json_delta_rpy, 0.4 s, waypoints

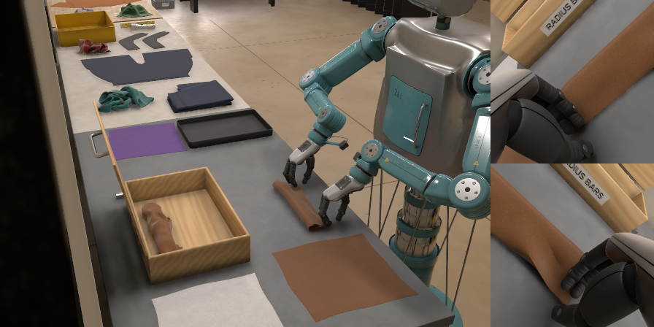R 416 -100 872, 1 0 -100, 100 1 1, 20, tips 15 29 124, 21 64 126, 4 64 125. L 412 115 871, 2 0 -100, -100 -1 -2, 20, tips 15 -30 124, 21 -64 125, 4 -64 125. Base. Camera 1075 1196 1736, -30 -82 -48, -94 34 0

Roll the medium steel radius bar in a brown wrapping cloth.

{"right": {"position": {"x": -28.3, "y": -0.4, "z": -1.0}, "rotation": {"roll": -0.1, "pitch": 0.1, "yaw": 0.0}, "grip": 0.26, "thumb": {"thumb_x": 1.0, "thumb_y": -2.5, "thumb_z": 0.0}, "index": {"index_x": 0.0, "index_y": 3.4, "index_z": 0.0}, "middle": {"middle_x": 0.0, "middle_y": 4.0, "middle_z": -0.1}}, "left": {"position": {"x": -27.7, "y": -0.1, "z": -0.8}, "rotation": {"roll": 0.1, "pitch": 0.0, "yaw": 0.0}, "grip": 0.27, "thumb": {"thumb_x": -0.1, "thumb_y": 4.1, "thumb_z": 0.0}, "index": {"index_x": 0.0, "index_y": -4.2, "index_z": 0.0}, "middle": {"middle_x": 0.0, "middle_y": -3.3, "middle_z": 0.0}}, "base": {"forward": 0.0, "left": 0.1, "turn_left": 0.0}}
